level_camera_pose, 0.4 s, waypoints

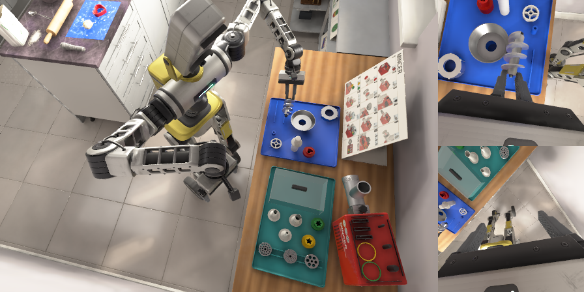R -69 816 253, 0 100 0, -68 0 -73, 110. L 235 1130 763, 0 86 -51, -95 16 27, 19. Base. Camera 2076, -8 90 42, 100 9 0
R483704313500600500432500427110 L559782441500586449405516527019 B500500500

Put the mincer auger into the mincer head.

L575771409524573437413546519000
